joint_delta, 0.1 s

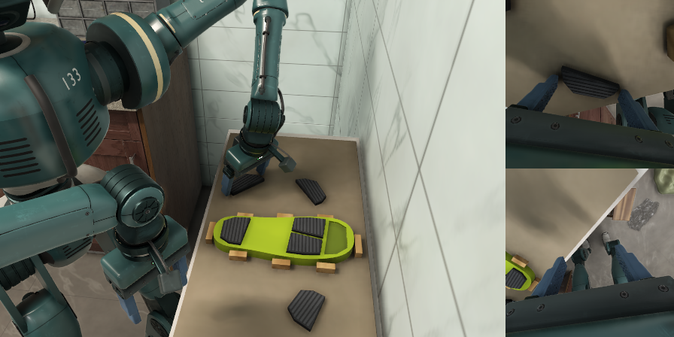R joints 107 19 -105 107 -76 76 85, 388 -23 122, 0 1 -100, -3 -100 -1, 77. L joints -33 123 2 134 103 -59 39, 240 330 36, -29 3 -96, -11 -99 0, 95. Torso joints 435. Base. Camera 745 -205 683, -51 57 -64, 75 66 -1

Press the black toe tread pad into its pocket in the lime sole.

L501499499501499501501500 B500500500
